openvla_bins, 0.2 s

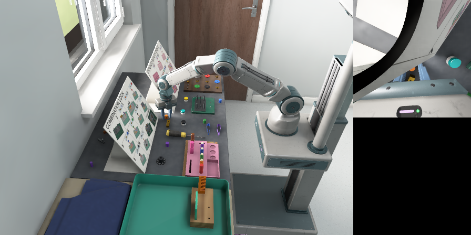R -58 -7 1624, -1 79 61, 91 -25 34, 30. Base. Camera 1005, 0 -79 -61

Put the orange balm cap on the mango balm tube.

128 128 128 128 128 128 0 128 128 128
